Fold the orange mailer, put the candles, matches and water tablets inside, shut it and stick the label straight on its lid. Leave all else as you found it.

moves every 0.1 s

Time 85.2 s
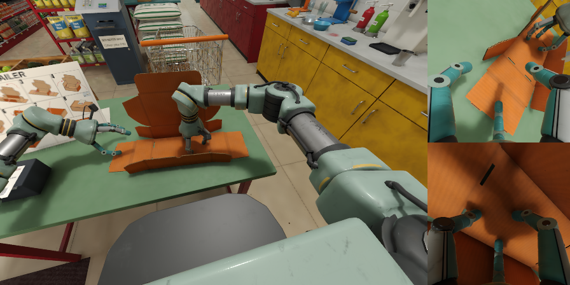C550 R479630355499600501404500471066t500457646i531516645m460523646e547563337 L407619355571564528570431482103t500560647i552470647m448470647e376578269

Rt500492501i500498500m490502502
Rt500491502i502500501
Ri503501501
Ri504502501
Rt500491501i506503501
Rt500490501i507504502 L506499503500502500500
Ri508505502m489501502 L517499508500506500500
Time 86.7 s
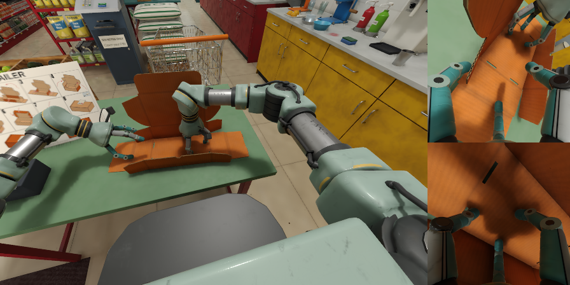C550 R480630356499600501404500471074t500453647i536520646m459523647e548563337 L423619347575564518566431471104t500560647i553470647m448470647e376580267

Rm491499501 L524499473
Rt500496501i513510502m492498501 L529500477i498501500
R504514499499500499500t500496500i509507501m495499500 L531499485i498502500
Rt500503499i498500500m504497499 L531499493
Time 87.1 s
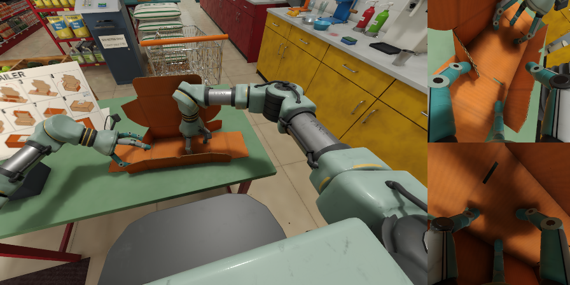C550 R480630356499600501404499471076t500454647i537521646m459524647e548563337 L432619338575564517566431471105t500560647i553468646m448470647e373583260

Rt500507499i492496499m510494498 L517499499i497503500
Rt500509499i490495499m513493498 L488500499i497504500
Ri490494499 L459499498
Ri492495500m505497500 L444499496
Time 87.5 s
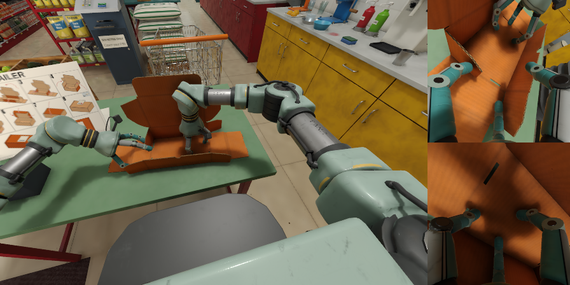C550 R480630356500600500404500471066t500456646i536522645m469518645e547562337 L430619337575564517566431471102t500560647i551471646m448470647e372583259

Rt500505500i496496501m499500501 L449498491498493497500i500500501
Rt500504500i498498501m497502501 L463497480495479490500i501499500
Rt500503501i499499502m496503502 L476496471493467483500
Rt500502501i500499502m495503502 L483494465492462478500i501499500
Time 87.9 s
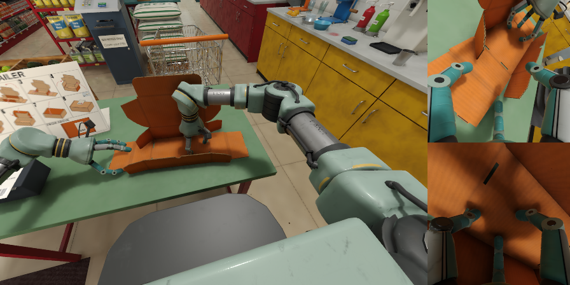C550 R480630356500600500404500471065t500456646i536521645m469518645e547562337 L415619332576557531563423489103t500560647i551471646m448470647e366582243

Rt500501501i501500502 L484493466492463476500
Rm494504501 L485494468492466474500
Rt500501500 L490495475494471475500
Ri502501501 L504498493496481483500
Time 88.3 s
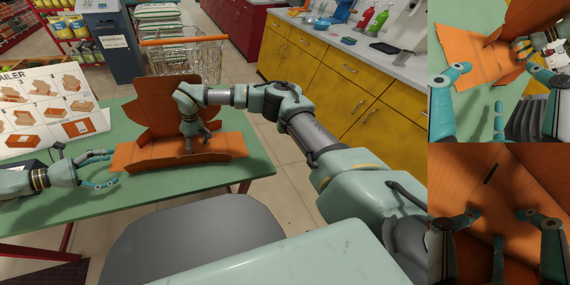C550 R480630356500600500404501471066t500456646i536521645m468519645e547562337 L409616321571538559533408520104t500560647i552470647m448470647e362581217

L518500512
Rt500500501m495503502 L526500525
L524501529
L515500532500501500500
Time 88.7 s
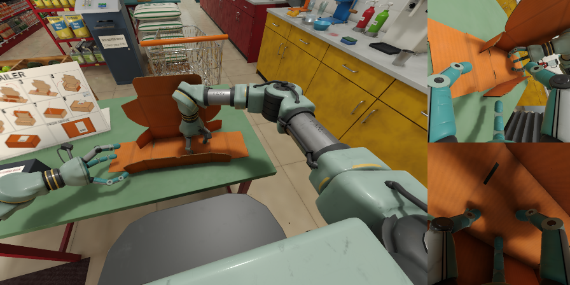C550 R480630356500600500404501471066t500456646i536521645m467519645e547562337 L416616327569534564525406523104t500560647i552470647m448470647e364586221

L506500535500502500500
L502499537500505500500
Ri502501502 L503500536500508500500
L508500533500516501500
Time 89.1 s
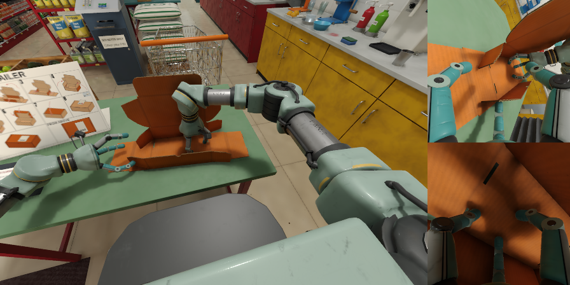C550 R480630356501600501404501471066t500456646i536521645m467519645e547562337 L418616340573534559526406522105t500560647i552470647m447470646e368591236

L513500527500523501500
L518499521500527501500
L522499515500528500500m503501500
L526499509500528500500
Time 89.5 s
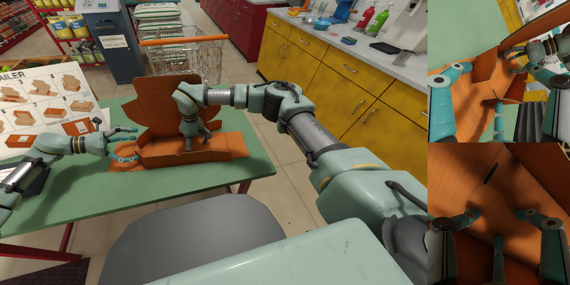C550 R480630356500600500404501471066t500456646i536521645m467519645e547562337 L424617348588534534532406512105t500560647i552470647m447469646e376590258

L529500503500525500500m503501501
L531502498500516500500
L530504495
L527506495
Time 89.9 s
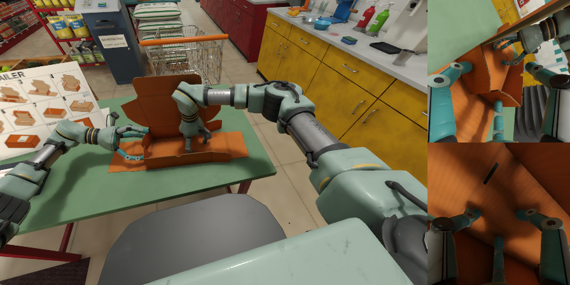C550 R480630356500600500404501471066t500456646i536521645m468519645e547562337 L434617347593534513534406504103t500560647i553470646m450470647e382588270

L524506498m500501500
L524507501i498501500
L523506503500500500500m498500500
L522507502
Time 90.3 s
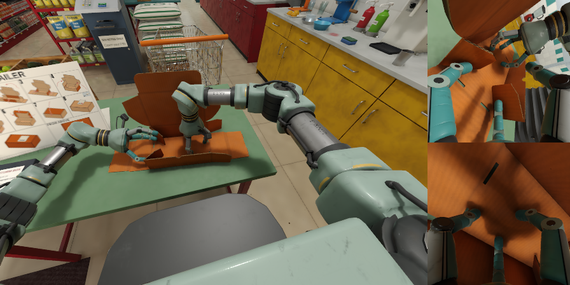C550 R480630356500600500404501471066t500456646i536521645m467519645e547562337 L442619347593534512534406504102t500560647i551470646m450471647e384591270

L519506502
L513504501m498500500
Lm497500499
hold
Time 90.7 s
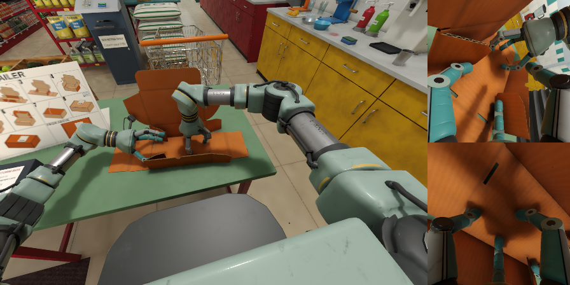C550 R480630356500600500404501471066t500456646i536521645m467519645e547562337 L446621348593534512534406504102t500560647i550470646m449471647e386593271

Li502500501
Lm498499500
hold
hold
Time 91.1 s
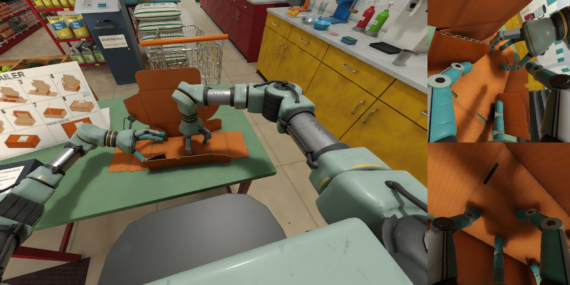C550 R480630356500600500404501471066t500456646i536521645m467519645e547562337 L446621348593534513534406504103t500560647i551470647m448471646e386593271

L499500500t500498500i502500500m500499500
L488500499t500494500i498502499m504502500
L476501497m505502500
L465501495i497502499
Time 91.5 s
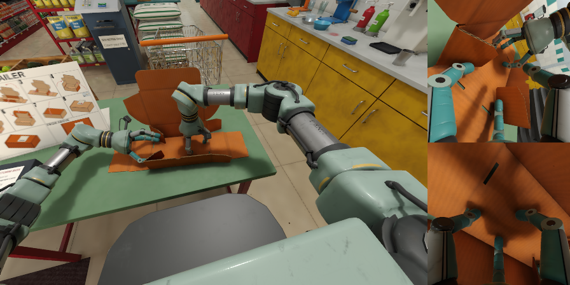C550 R480630356500600500404501471066t500456646i536521645m467519645e547562337 L441622347593534513534406504094t500555647i549472646m453472646e385592270

L460500494t500500501i497502500m504502500
L454499494t500492500i487507500m513508499
L452496494498499501500t500483498i477513497m523514496
L466488495490491503500t500501499i502498500m496498500
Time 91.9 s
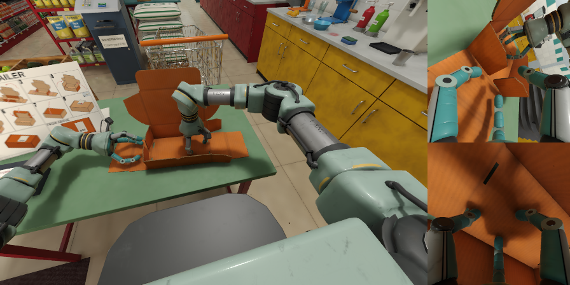C550 R480630356500600500404501471066t500456646i536521645m467519645e547562337 L426622345593534513534406505070t500546646i537479646m465480645e381587269

L484479497482482504500t500508500e475485475
L496474498476475505500
L490477498472470504500
L481482497470465503500i502499500
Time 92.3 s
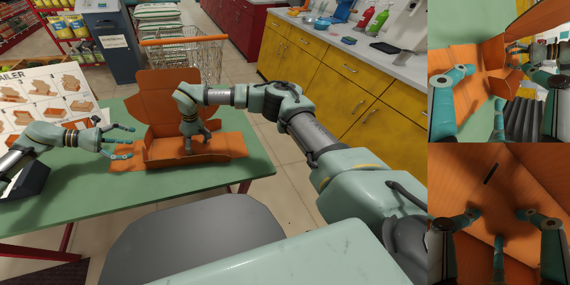C550 R480630356500600500404500471066t500456646i536521645m467519645e547562337 L419613344583547529531416545091t500554646i546473647m454473646e372581258

L472489497470461501500
L469494497471459499500
L468497497474458497500
L469498498477457495500
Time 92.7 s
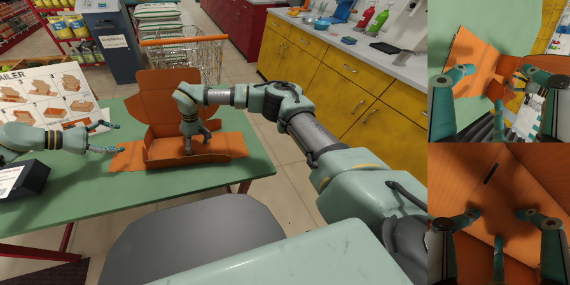C550 R480630356500600500404500471066t500456646i536521645m467519645e547562337 L407612344563560549497439579091t500554646i546473647m454473646e364574246

L471499498480458494500
L475506498484462493500
L480515498488468493500
L488516499492479495500
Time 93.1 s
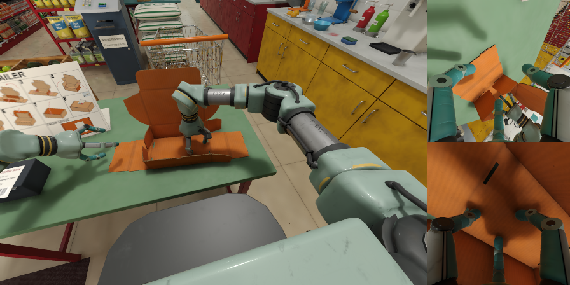C550 R480630356500600500404500471066t500456646i536521645m467519645e547562337 L397615343542567561455457578091t500554646i546473647m453473646e361570239

L494509500
hold
L501499500500499500500
hold
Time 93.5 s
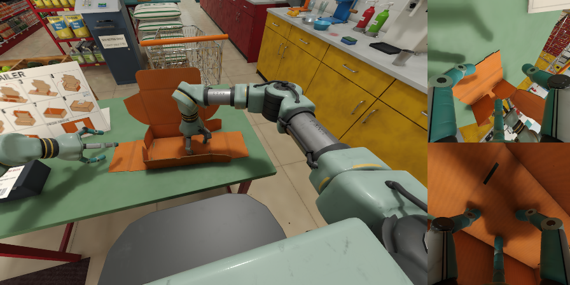C550 R480630356500600500404500471066t500456646i536521645m467519645e547562337 L396617343540567562450459576091t500554646i546473647m453473646e361571238

L501499500
hold
L502504501
L504510501
L506514501
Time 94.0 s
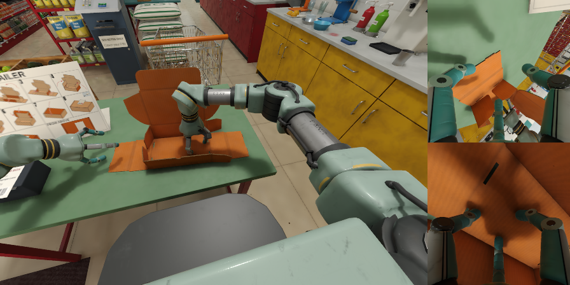C550 R480630356500600500404500471066t500456646i536521645m467519645e547562337 L396617343540567562450459576091t500554646i546473647m453473646e361571238

L507514501
L508509501
L510504502
L512501502
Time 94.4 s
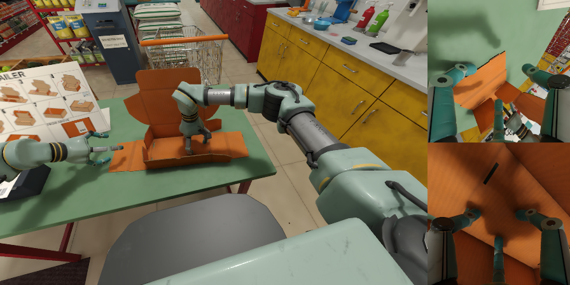C550 R480630356500600501404500471066t500456646i536521645m467519645e547562337 L399622344540567562450459576090t500554646i545475646m453473646e362573239

L513500502i502498500
L511496502i503497500
L510492502
L511486502
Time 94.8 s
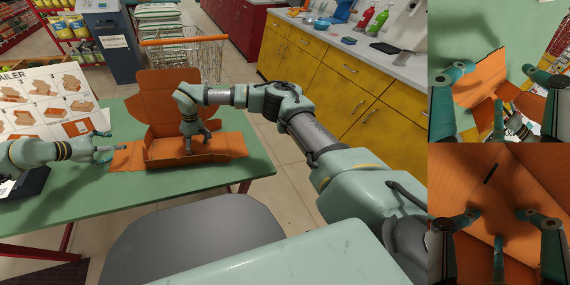C550 R480630356500600500404501471066t500456646i536521645m467519645e547562337 L402621344539568562451458576093t500554646i551475646m453473646e362573240

L513480502
L517474502i493498501
L522469503i489496501
L529466504i484495501
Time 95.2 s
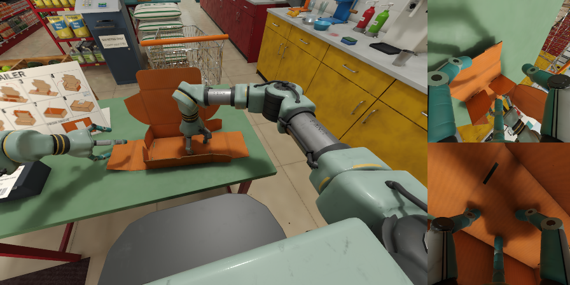C550 R480630356500600501404501471066t500455646i536521645m467518645e548562337 L405613345539568562451458576098t500554646i560476646m453473646e362570241

L534464505i481494501
L540466506i479494501
L542470506i481493501
L529477505i499500500
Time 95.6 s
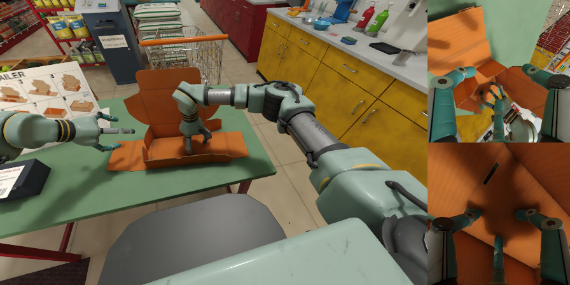C550 R480630356500600500404500471066t500456646i536521645m467519645e547562337 L416602346539568562451459577090t500554646i542471646m453473646e363567248

Li506503500
L503496500
Li504501500
Li502500500
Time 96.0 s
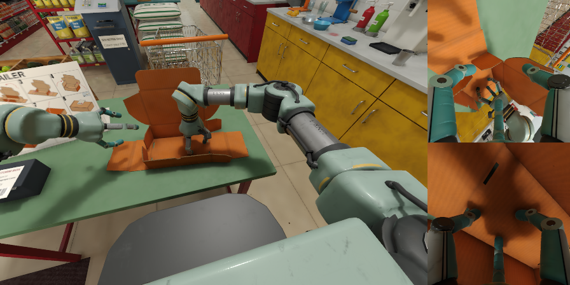C550 R480630356500600500404500471066t500456646i536521645m467519645e547562337 L421597347540567562450459576091t500554646i545473646m453473646e363567250

L500500500
L485509498
L466519496
L451528493
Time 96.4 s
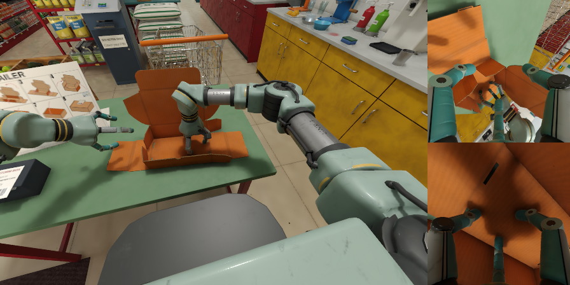C550 R480630356500600500404500471066t500456646i536521645m467519645e547562337 L413602346540567562450459576091t500554646i546473646m453473646e362567246

L448531493
L455536494
L465542496
L483538498e502511496
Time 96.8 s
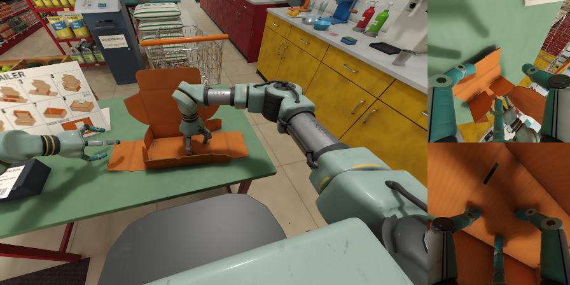C550 R480630356500600500404500471066t500456646i536521645m467519645e547562337 L397616344540567562450459576091t500554646i546473646m453473646e361571239

L498527500
L511513502
L518506502
L520500503
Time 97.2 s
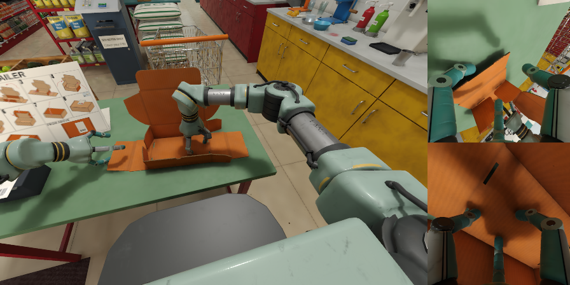C550 R480630356500600500404500471066t500456646i536521645m467519645e547562337 L401622344540567562450459576091t500554646i546473646m453473646e362573239

L520497503
L516490502
L512482501
L512474502
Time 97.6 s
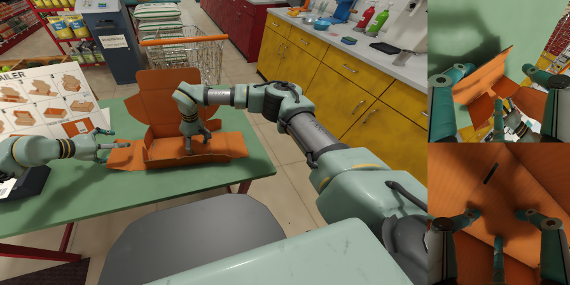C550 R480630356500600500404500471066t500456646i536521645m467519645e547562337 L406619345540567562450459576092t500554646i547473646m453473646e362573241

L516470503
L523467504
L527466504
L530467504
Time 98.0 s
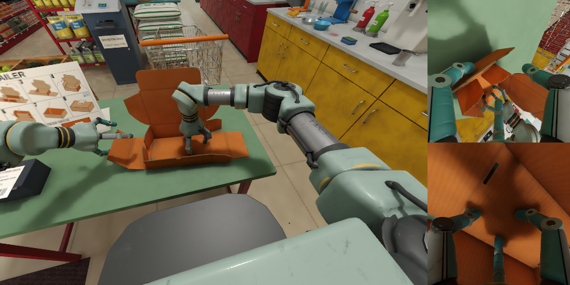C550 R480630356500600500404500471066t500456646i536521645m467519645e547562337 L414606346540567562450459576093t500554646i549473646m453473646e362570245

L532469504i497499500
L524478503
L514489502i496499501
Li496499501
